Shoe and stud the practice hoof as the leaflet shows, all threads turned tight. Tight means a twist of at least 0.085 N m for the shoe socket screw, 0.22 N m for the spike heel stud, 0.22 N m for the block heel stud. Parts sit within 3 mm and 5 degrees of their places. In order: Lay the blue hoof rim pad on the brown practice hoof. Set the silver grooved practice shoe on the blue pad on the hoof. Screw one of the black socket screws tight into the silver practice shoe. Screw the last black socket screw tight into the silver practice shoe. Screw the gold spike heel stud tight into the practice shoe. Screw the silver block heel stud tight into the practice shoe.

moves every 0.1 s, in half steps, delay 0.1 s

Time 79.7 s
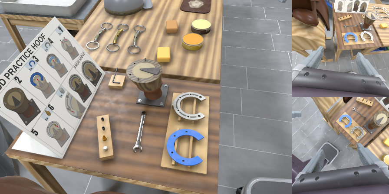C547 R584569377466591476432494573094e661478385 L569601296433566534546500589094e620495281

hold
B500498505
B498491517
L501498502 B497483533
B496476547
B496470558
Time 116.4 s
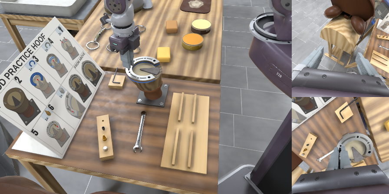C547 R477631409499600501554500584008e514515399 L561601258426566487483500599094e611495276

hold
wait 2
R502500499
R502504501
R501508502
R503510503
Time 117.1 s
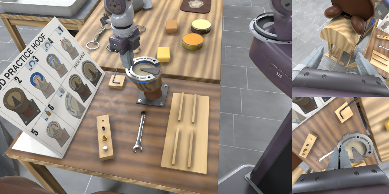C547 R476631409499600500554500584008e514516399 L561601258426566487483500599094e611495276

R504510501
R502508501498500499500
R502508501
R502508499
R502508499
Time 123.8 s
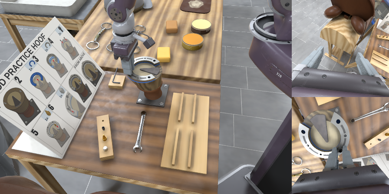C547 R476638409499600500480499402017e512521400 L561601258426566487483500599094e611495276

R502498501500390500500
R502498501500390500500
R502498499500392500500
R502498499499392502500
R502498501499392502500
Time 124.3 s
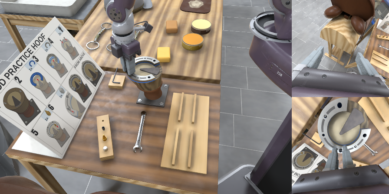C547 R476638409500600499575500434017e511521400 L561601258426566487483500599094e612495277

R502498501502390501500
R502496499502394501500
R502496499499410502500
R502498501499432502500
R502498501500464500500
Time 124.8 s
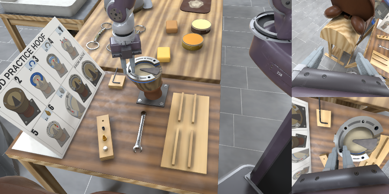C547 R476638409499600500598501522017e511521400 L561601258426566487483500599094e612495277

R502498499500488500500
R502498499
hold
R504498501500502500483
hold
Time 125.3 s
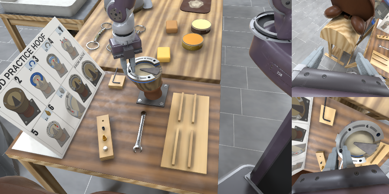C547 R476638409499600500595501532015e511521400 L561601258426566487483500599094e612495277

R501496498
hold
R501496498500504500500
R502496499500526500500
R502496499500554500500
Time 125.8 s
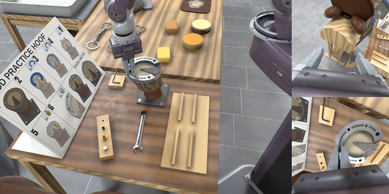C547 R477638409499600500596501528008e511521400 L561601258426566487483500599094e612495277

R501496498500582500500
R501496498500600500500
R501496498500608500500
R501496498500608500500
R501496498500608500500
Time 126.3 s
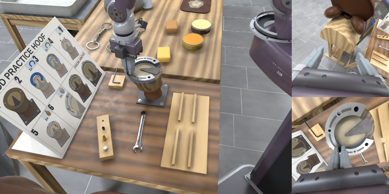C547 R477638409499600500583501445008e512521400 L561601258426566487483500599094e612495277

R501496498500608500500
R501496498500610500500
R501496498500610500500
R501496498500608500500
R500496500500610500500
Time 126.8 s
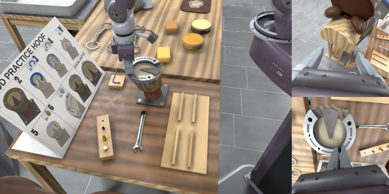C547 R477638409499600500495500400008e512521400 L561601258426566487483500599094e612495277

R500496500500610500500
R500498500500608500500
R500498500500608500500
R500498500500608500500
R500498500500610500500
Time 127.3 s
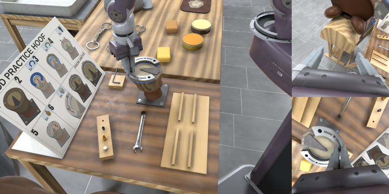C547 R477638409500600500411499454008e512521400 L561601258426566487483500599094e612495277

R500498500500610500500
R500498500502610501500
R502498501502608501500
R502498501500608500500
R502498501500608500500
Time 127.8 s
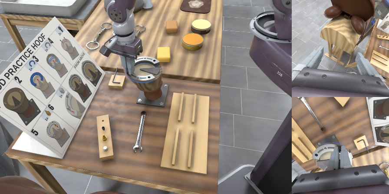C547 R477638409499600500416500554008e512521400 L561601258426566487483500599094e612495277

R502498501500608500500
R502498501500606500500
R502498501500590500500
R502498499500570500500
R502498499500540500500
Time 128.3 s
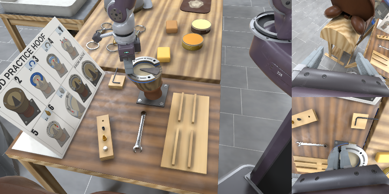C547 R477638409499600500494500600008e512521400 L561601258426566487483500599094e612495277

R502498499500514500500
hold
hold
R502496499500472500510
R502496499500442500509
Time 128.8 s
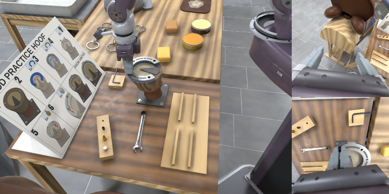C547 R477638409499600500503500600008e512521400 L561601258426566487483500599094e612495277

R502498501500418500500
R502498501500400500500
R502498499500392500500
R502498499499392502500
R502498501499392502500
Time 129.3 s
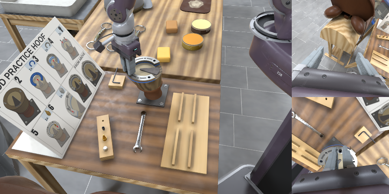C547 R476638409499600500425499566017e512521400 L561601258426566487483500599094e612495277

R502496501500390500500
R502496499500390500500
R502498499500392500500
R502498501500392500500
R502498501500390500500
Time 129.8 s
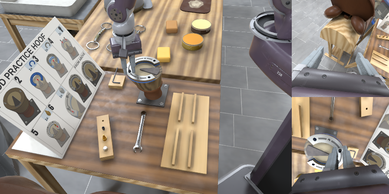C547 R476638409499600500405499469017e512521400 L561601258426566487483500599094e612495277

R502498499500390500500
R502498499500392500500
R502496501500392500500
R502496501500392500500
R502498501500392500500
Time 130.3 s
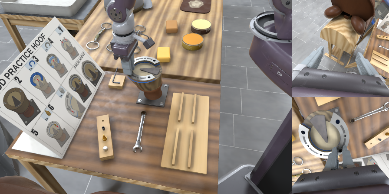C547 R476638409499600500479500402017e512521399 L561601258426566487483500599094e612495277

R502498499499390502500
R502498499499390502500
R502498501500392500500
R502498501500392500500
R502496499500392500500
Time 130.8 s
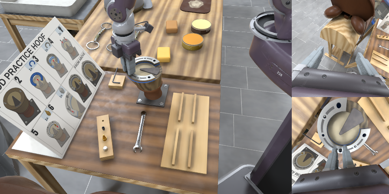C547 R476638409499600500574500433017e512521400 L561601258426566487483500599094e612495277

R502496499502392501500
R502498501499394502500
R504498501500410500500
R504498499500432500500
R502498499500462500500
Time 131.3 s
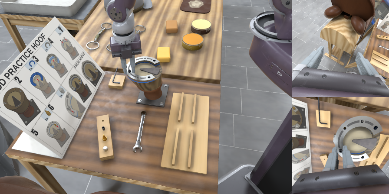C547 R477638409499600500598501520017e512521400 L561601258426566487483500599094e612495277

hold
hold
R502498499499500502483
hold
R500498500
